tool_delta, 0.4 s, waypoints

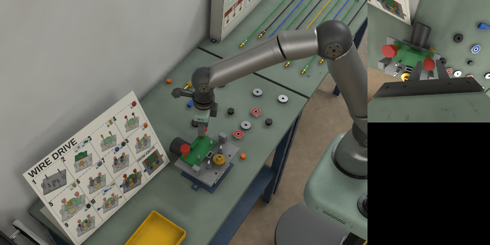R 51 1101 872, 0 100 0, 18 0 98, 37. Base. Camera 1249, -1 78 63, 100 1 0

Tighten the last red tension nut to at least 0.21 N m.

R499501500500500391500 B500500500
